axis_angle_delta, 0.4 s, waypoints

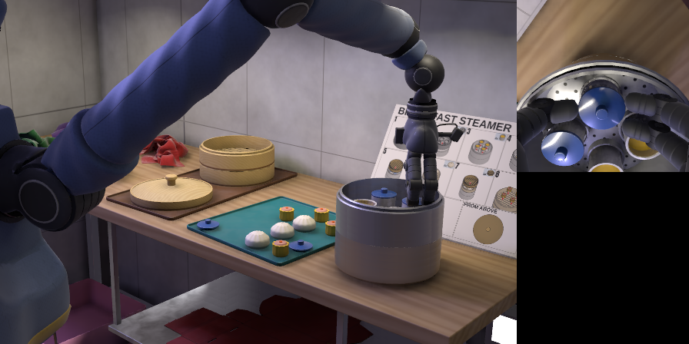R 462 -831 965, -1 1 -100, -95 -32 1, 48, tips 0 -38 164, 15 32 160, -15 32 160. Base. Camera -1017 -1061 1455, 89 35 -28, 37 -93 0

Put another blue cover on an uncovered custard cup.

position: 0.1 0.1 0.4; rotation: 0.11 0.26 0.96 0.2; gripper: 4.9; thumb: 0.0 0.2 -0.3; index: 0.0 0.4 0.2; middle: 0.0 0.3 0.2
